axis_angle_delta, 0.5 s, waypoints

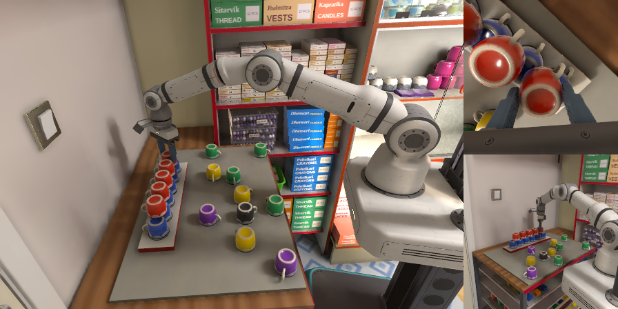R 791 -70 919, 0 0 -100, 86 -51 0, 53. Base. Camera 366 706 1441, 20 -83 -53, -98 -21 -4

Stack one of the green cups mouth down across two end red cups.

position: 0.0 0.0 -0.1; rotation: -0.02 -0.98 -0.17 0.1; gripper: 6.4
base: 0.0 0.0 0.0
